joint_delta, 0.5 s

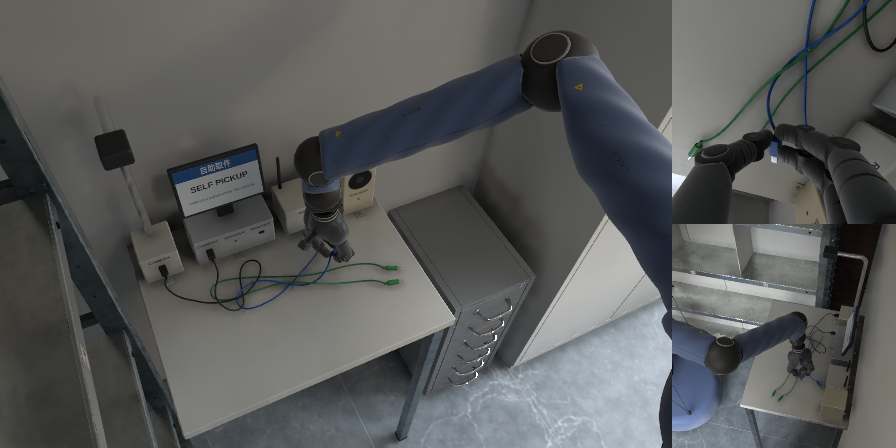R joints 94 22 -124 87 -63 -5 138, 851 -166 62, 12 -15 -98, 95 31 7, 3, tips 0 -25 181, 15 -2 168, -15 2 171. Torso joints 873. Base. Camera 166 247 1166, 53 -33 -78, -51 -86 2

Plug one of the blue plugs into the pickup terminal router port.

R492615496637763331258498t500518495i500485490m500484490 T494 B500500500
